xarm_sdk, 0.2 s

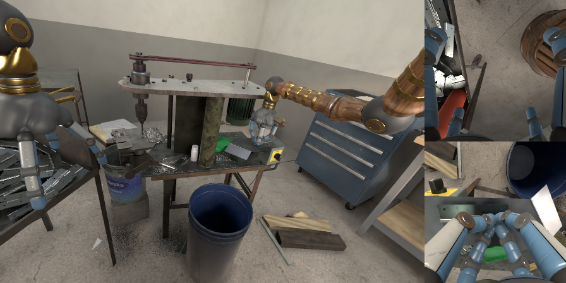R 627 -479 202, 0 0 -100, 71 70 0, 2, tips 0 -10 178, 11 -1 179, -1 11 179, -11 0 179. L 493 321 322, 0 0 -100, 0 -100 0, 195, tips 0 110 179, 110 0 179, 0 -110 179, -110 0 179. Camera 18 190 643, 73 -47 -49, -47 -87 14
right.set_servo_cartesian([626.8, -478.9, 201.5, 179.9, -0.2, 134.6])
right.set_gripper_position(8)
right.move_thumb(0.0, -10.5, 178.4)
right.move_index(11.5, -0.7, 179.5)
right.move_middle(-0.6, 11.0, 179.4)
right.move_ring(-11.2, 0.4, 179.4)
left.set_servo_cartesian([493.5, 321.3, 321.8, -179.9, 0.2, 0.0])
left.set_gripper_position(850)
left.move_thumb(0.0, 109.7, 178.8)
left.move_index(109.8, 0.0, 178.8)
left.move_middle(0.0, -109.8, 178.8)
left.move_ring(-109.8, 0.0, 178.8)

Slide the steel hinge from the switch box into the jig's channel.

right.set_servo_cartesian([621.7, -478.1, 210.7, 180.0, -0.1, 134.6])
right.set_gripper_position(0)
right.move_thumb(0.0, 1.3, 171.1)
right.move_index(-8.1, 0.0, 167.3)
right.move_middle(0.2, -8.0, 167.6)
right.move_ring(7.8, 0.3, 167.4)
left.set_servo_cartesian([492.9, 321.6, 321.8, -180.0, 0.1, 0.0])
